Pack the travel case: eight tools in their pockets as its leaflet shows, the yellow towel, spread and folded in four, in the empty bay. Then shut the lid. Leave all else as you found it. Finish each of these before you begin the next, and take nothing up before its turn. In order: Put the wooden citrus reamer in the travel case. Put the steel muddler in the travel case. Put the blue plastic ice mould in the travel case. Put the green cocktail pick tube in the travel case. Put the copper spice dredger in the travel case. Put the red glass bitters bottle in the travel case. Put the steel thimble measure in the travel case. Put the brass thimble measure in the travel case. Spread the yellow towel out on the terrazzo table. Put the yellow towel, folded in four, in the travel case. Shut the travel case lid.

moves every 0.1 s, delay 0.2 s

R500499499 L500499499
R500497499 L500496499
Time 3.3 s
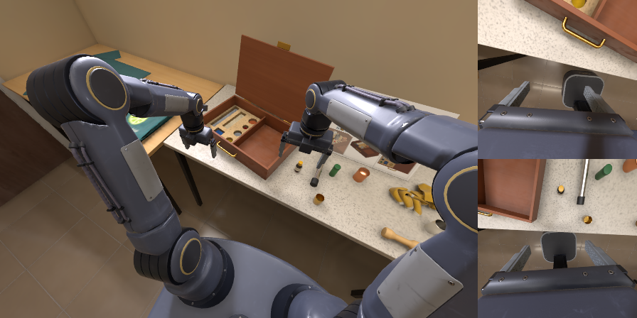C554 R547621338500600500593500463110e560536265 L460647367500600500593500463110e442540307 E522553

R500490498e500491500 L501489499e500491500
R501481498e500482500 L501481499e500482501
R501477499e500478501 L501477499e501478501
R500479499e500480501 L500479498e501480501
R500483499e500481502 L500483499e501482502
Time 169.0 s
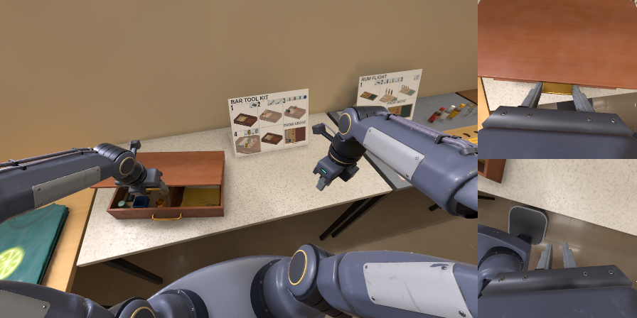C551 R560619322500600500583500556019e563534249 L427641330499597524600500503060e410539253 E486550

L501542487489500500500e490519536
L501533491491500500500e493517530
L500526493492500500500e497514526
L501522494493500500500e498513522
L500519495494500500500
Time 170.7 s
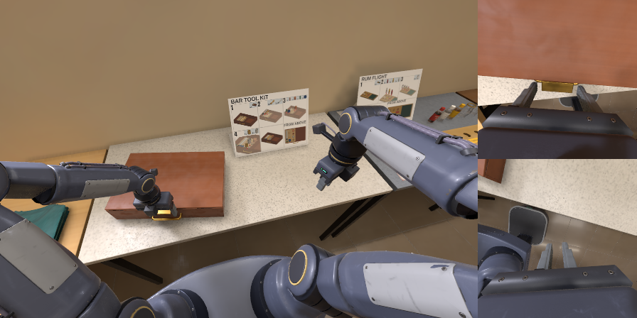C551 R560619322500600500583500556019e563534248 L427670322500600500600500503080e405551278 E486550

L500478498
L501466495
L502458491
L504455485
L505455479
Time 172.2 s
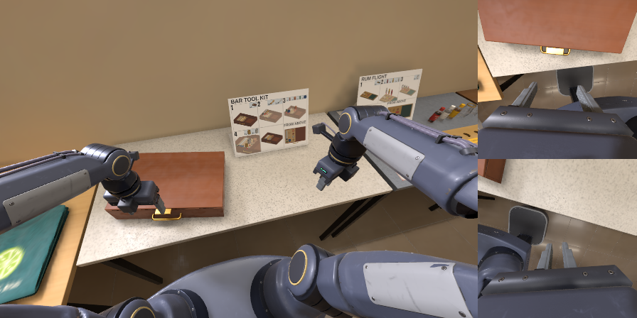C551 R560619322500600500583500556019e563534249 L431633308500600500600500503080e413536242 E486550

R500500499500500500540
R500500499500500500540
R500499499500500500540
R500499499500500500540
R500499499500500500540
R500500499500500500536
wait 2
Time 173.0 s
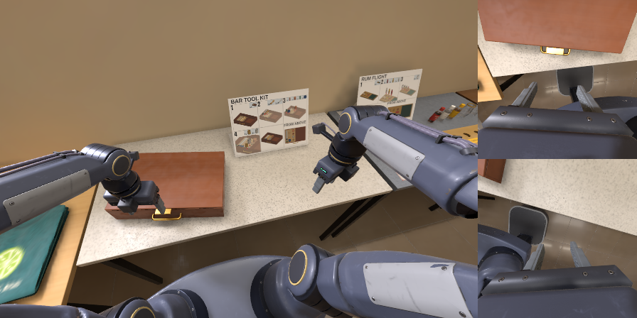C551 R560618322500600500583500556059e563534249 L431633308500600500600500503080e413536242 E486550

hold
hold
hold
hold
hold
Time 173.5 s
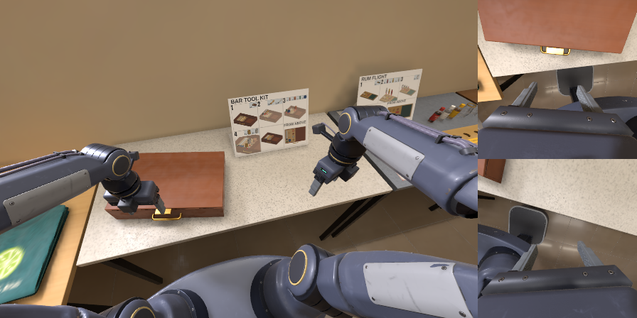C551 R560619322500600500583500556081e563534249 L431633308500600500600500503080e413536242 E486550

hold
hold
hold
hold
hold
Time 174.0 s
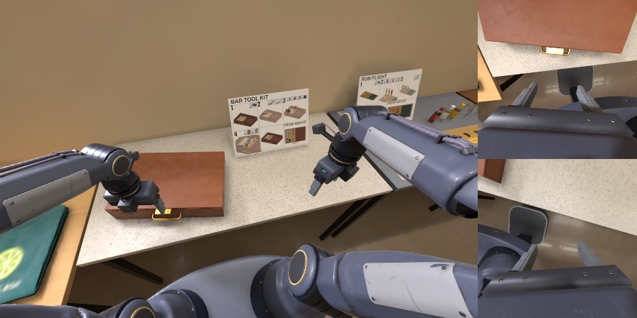C551 R560619322500600500583500556081e563534249 L431633308500600500600500503080e413536242 E486550

done
